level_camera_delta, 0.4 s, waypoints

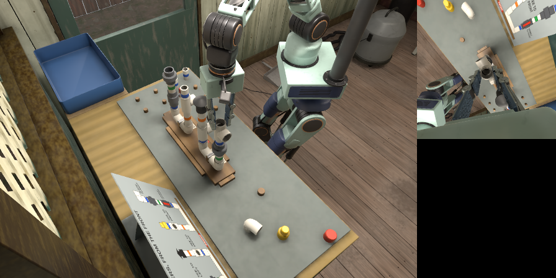R 25 631 556, 0 100 -1, -95 -1 -32, 33. Base. Camera 926, -1 79 61, 100 1 0

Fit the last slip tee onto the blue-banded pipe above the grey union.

R501523501501500499467 B500500500
